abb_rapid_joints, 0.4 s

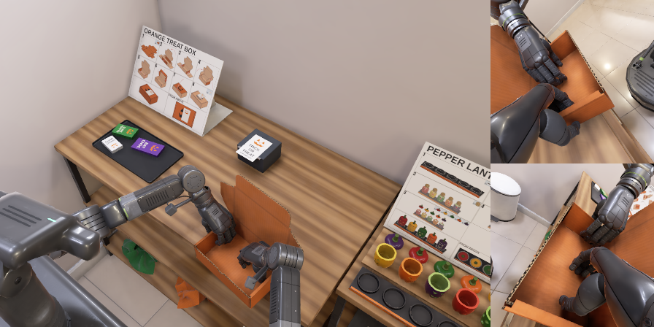R joints 36 14 -40 77 58 -71 -48, 474 -22 817, 1 0 -100, 19 98 0, 50, tips 15 15 124, 21 81 125, 4 80 125, -13 82 122, -27 85 109. L joints 42 22 -38 69 70 -82 -70, 490 134 827, 1 6 -100, 4 100 6, 11, tips 14 -35 122, 21 -59 123, 4 -63 123, -12 -71 121, -28 -65 109. Torso joints 359. Base. Camera -27 -389 1958, 53 42 -74, 61 -79 -1
T_ROB_R: MoveAbsJ [36.0,13.7,-40.0,76.8,58.1,-71.4,-47.9], vmax, fine, tool0;
T_ROB_R: g_MoveTo 50.4;
T_ROB_R: Set_thumb [15.0,15.0,124.1];
T_ROB_R: Set_index [20.6,80.9,125.0];
T_ROB_R: Set_middle [3.9,79.9,124.9];
T_ROB_R: Set_ring [-12.6,82.3,121.6];
T_ROB_R: Set_little [-27.1,84.5,109.2];
T_ROB_L: MoveAbsJ [41.6,22.1,-38.0,69.5,70.1,-82.0,-69.5], vmax, fine, tool0;
T_ROB_L: g_MoveTo 10.6;
T_ROB_L: Set_thumb [14.5,-35.3,121.7];
T_ROB_L: Set_index [20.7,-59.0,122.6];
T_ROB_L: Set_middle [4.2,-62.7,123.2];
T_ROB_L: Set_ring [-12.4,-71.0,120.9];
T_ROB_L: Set_little [-27.5,-65.4,109.1];
Set_torso [359.2];
Set_base [0.0,0.0,0.0];

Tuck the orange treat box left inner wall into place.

T_ROB_R: MoveAbsJ [35.8,13.6,-41.0,75.3,56.7,-71.4,-47.9], vmax, fine, tool0;
T_ROB_R: g_MoveTo 53.5;
T_ROB_R: Set_thumb [15.0,13.4,124.9];
T_ROB_R: Set_index [20.6,80.9,125.7];
T_ROB_R: Set_middle [4.0,81.4,124.6];
T_ROB_R: Set_little [-27.1,84.0,109.2];
T_ROB_L: MoveAbsJ [41.5,21.8,-38.0,68.9,70.3,-81.7,-70.0], vmax, fine, tool0;
T_ROB_L: g_MoveTo 0.0;
T_ROB_L: Set_thumb [17.8,-57.4,113.8];
T_ROB_L: Set_index [19.9,-48.7,120.4];
T_ROB_L: Set_middle [4.2,-56.0,122.4];
T_ROB_L: Set_ring [-12.4,-67.2,120.9];
T_ROB_L: Set_little [-27.5,-60.5,109.1];
Set_base [-0.1,-0.1,0.0];
